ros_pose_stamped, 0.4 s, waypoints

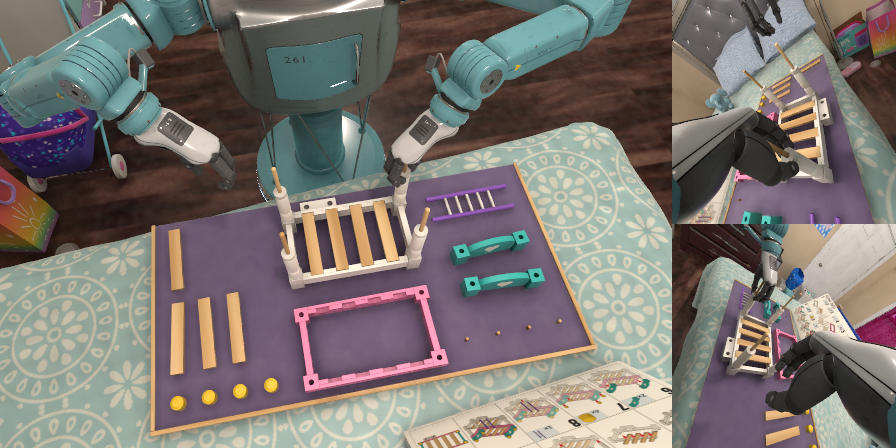R 482 -215 265, 0 -1 -100, 54 84 -1, 33, tips 15 23 124, 24 70 125, 6 71 125. L 478 120 166, -1 -1 -100, -50 87 -1, 16, tips 15 -32 124, 24 -63 125, 6 -62 125. Base. Camera 916 -65 876, -45 5 -89, 18 98 -3
right_pose: {position: {x: 0.4818, y: -0.2152, z: 0.2645}, orientation: {x: 0.283, y: 0.959, z: -0.003, w: 0.000}}
right_gripper: {position: 0.0329}
right_thumb: {thumb_x: 0.0147, thumb_y: 0.0228, thumb_z: 0.1242}
right_index: {index_x: 0.0241, index_y: 0.0703, index_z: 0.1253}
right_middle: {middle_x: 0.0061, middle_y: 0.0711, middle_z: 0.1254}
left_pose: {position: {x: 0.4785, y: 0.1203, z: 0.1656}, orientation: {x: 0.259, y: -0.966, z: 0.005, w: 0.007}}
left_gripper: {position: 0.0158}
left_thumb: {thumb_x: 0.0145, thumb_y: -0.0320, thumb_z: 0.1236}
left_index: {index_x: 0.0238, index_y: -0.0634, index_z: 0.1247}
left_middle: {middle_x: 0.0060, middle_y: -0.0620, middle_z: 0.1246}
base: {forward: 0.0000, left: 0.0000, turn_left: 0.000}

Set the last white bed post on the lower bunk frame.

right_pose: {position: {x: 0.4757, y: -0.1211, z: 0.2652}, orientation: {x: 0.283, y: 0.959, z: 0.000, w: 0.000}}
right_gripper: {position: 0.0327}
right_thumb: {thumb_x: 0.0148, thumb_y: 0.0226, thumb_z: 0.1242}
right_index: {index_x: 0.0240, index_y: 0.0703, index_z: 0.1253}
right_middle: {middle_x: 0.0060, middle_y: 0.0712, middle_z: 0.1254}
left_pose: {position: {x: 0.4784, y: 0.1203, z: 0.1651}, orientation: {x: 0.259, y: -0.966, z: 0.005, w: 0.007}}
left_gripper: {position: 0.0009}
left_thumb: {thumb_x: 0.0165, thumb_y: -0.0519, thumb_z: 0.1167}
left_index: {index_x: 0.0218, index_y: -0.0525, index_z: 0.1218}
left_middle: {middle_x: 0.0060, middle_y: -0.0532, middle_z: 0.1216}
